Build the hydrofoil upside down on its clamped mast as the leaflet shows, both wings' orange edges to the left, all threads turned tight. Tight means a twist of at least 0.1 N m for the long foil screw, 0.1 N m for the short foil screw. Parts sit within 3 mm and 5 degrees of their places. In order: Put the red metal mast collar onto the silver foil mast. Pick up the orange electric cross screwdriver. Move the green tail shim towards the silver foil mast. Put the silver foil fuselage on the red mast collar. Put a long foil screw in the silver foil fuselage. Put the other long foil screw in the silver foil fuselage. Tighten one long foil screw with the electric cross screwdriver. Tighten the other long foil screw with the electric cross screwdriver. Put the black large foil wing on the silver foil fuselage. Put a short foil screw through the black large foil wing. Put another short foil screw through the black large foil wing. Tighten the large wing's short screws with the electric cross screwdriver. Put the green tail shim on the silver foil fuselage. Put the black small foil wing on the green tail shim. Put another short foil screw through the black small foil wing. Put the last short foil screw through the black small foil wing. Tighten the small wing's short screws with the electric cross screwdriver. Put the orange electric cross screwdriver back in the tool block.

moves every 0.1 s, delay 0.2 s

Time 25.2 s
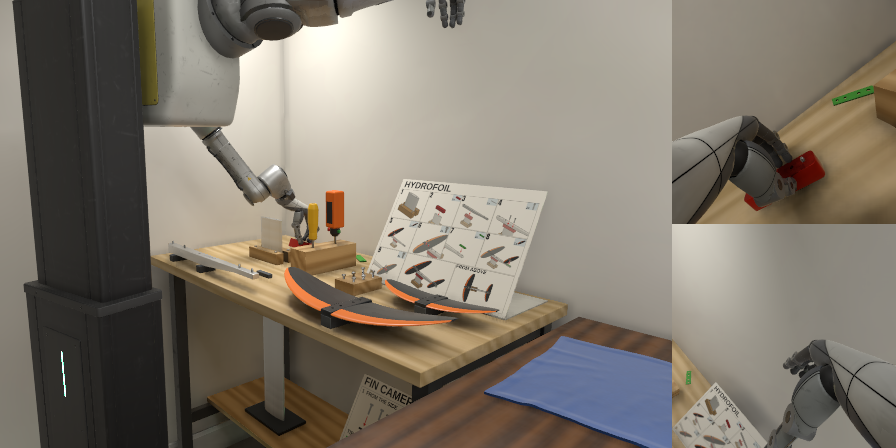C510 R558435572500600500556500583104t509490633i525612635m507613635r489613631e565429476 L473590673500600500423500436014t517459632i524431635m506425634r489430631e391483631

L500510495t499501500i500501500m500500501r500502500
Lt499501500r500501500
Lt499500500
hold
L496509495
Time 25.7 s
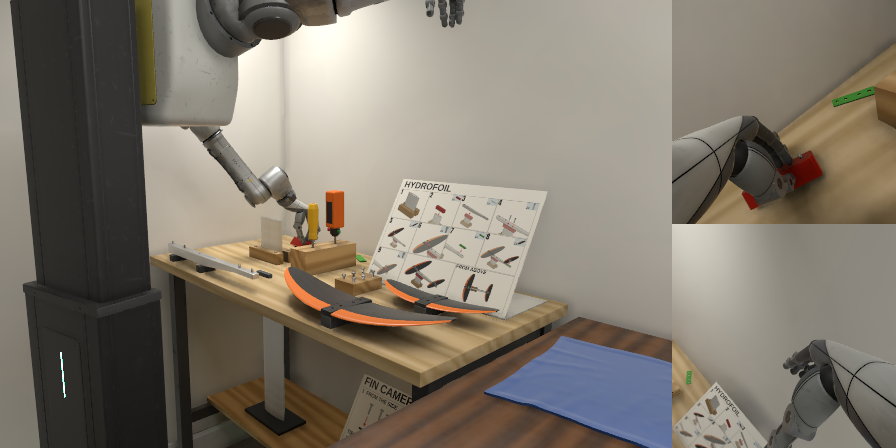C510 R558435572500600500556500583104t509490633i525612635m507613635r489613631e565429476 L475590673501600501423501436016t517460632i524430635m506425635r488428631e391484631

L496510495
L497512495
L497513495t500498500r500501500
L499500500500500500500
hold
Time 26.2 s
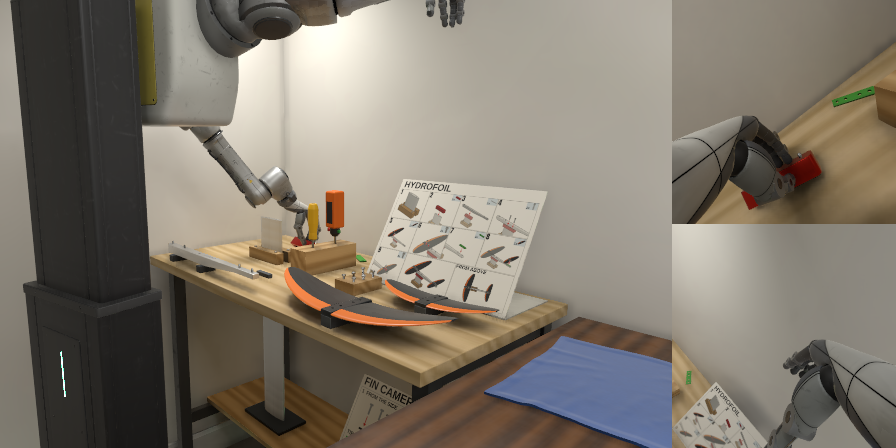C510 R558435571500600500556500583104t509490633i525612635m507613635r489613631e565429476 L475591673501600502423502436017t517460632i525430635m506424635r488427631e391485630

hold
Lt500498500i500502500r500501500
Lt500498500
Lt500498500
L498501499t500499500
